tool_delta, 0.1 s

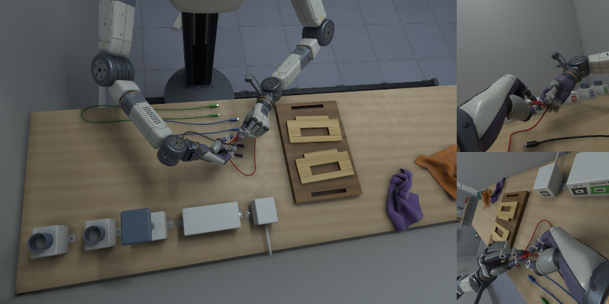R 113 798 285, 65 24 72, 51 57 -65, 7, tips 15 31 125, 16 63 125, 6 44 74, -10 40 66, -22 39 59. L 139 789 302, -60 47 -65, -9 77 64, 0, tips 15 -38 124, 16 -57 125, 6 -45 63, -11 -42 56, -22 -41 51. Base. Camera 907, 12 95 29, 99 -13 0

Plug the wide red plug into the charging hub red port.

R500501501500500500493t499507500i500495500m500500500r500500500l500500500 L500500500t502484494i503514494m500500500r500500500l500500500 B500500500
